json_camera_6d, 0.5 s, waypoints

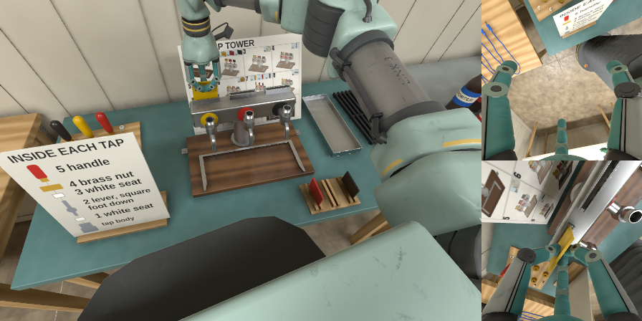R -99 -206 632, -2 54 84, 23 82 -52, 1, tips 0 -10 146, 5 5 146, -5 5 146. L -462 -42 137, 0 58 81, 94 -29 21, 142, tips 0 82 147, 71 -41 147, -71 -41 147. Base. Head -21 54. Camera 650, 0 -58 -81
{"right": {"position": [-0.099, -0.206, 0.632], "rotation": [0.974, -0.178, 0.140, 0.225, 0.821, -0.524], "gripper": 0.001, "thumb": [0.000, -0.010, 0.146], "index": [0.005, 0.005, 0.146], "middle": [-0.005, 0.005, 0.146]}, "left": {"position": [-0.462, -0.042, 0.137], "rotation": [-0.353, -0.761, 0.545, 0.936, -0.286, 0.206], "gripper": 0.142, "thumb": [0.000, 0.082, 0.147], "index": [0.071, -0.041, 0.147], "middle": [-0.071, -0.041, 0.147]}, "base": [0.000, 0.000, 0.000], "head": [-0.360, 0.946]}

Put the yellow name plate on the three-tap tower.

{"right": {"position": [-0.101, -0.200, 0.639], "rotation": [0.974, -0.189, 0.125, 0.227, 0.822, -0.523], "gripper": 0.012, "thumb": [0.000, 0.008, 0.136], "index": [-0.015, -0.008, 0.130], "middle": [0.014, -0.009, 0.130]}, "left": {"position": [-0.462, -0.043, 0.137], "rotation": [-0.353, -0.760, 0.546, 0.936, -0.287, 0.206], "gripper": 0.142, "thumb": [0.000, 0.082, 0.147], "index": [0.071, -0.041, 0.147], "middle": [-0.071, -0.041, 0.147]}, "base": [0.000, 0.000, 0.000], "head": [-0.359, 0.945]}
